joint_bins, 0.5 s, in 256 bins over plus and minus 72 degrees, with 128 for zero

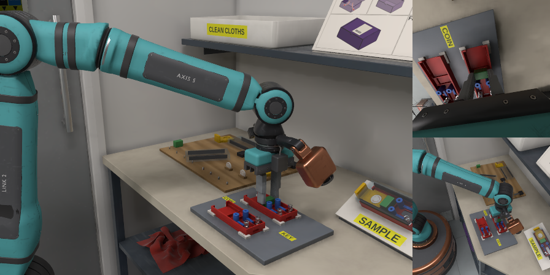R joints 31 2 107 0 70 61, 578 -314 44, 0 0 -100, 100 -3 0, 29. Camera -48 -973 482, 54 78 -31, 82 -57 -2

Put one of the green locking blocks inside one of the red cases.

128 128 128 128 127 128 102
